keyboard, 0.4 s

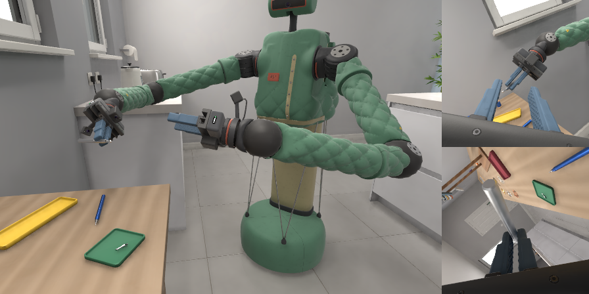R -301 175 604, 25 30 -92, 36 85 38, 9. L -108 132 596, -95 -13 27, 14 60 78, 40. Camera 348, 0 31 95, 100 1 0

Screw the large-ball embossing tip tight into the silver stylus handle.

R> a25 f11 s23 i9 e9 l10 x9 L> d7 r14 s12 i11 e1 l3
